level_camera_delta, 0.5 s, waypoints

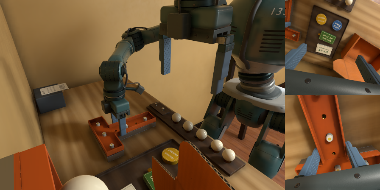R -99 414 537, 0 100 0, 51 0 -86, 55. L 81 144 335, 0 100 0, 63 0 -78, 110. Base. Camera 452, -2 48 88, 100 4 0

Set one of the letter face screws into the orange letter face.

R500495500501499499514 L500500500500500500500 B499500500
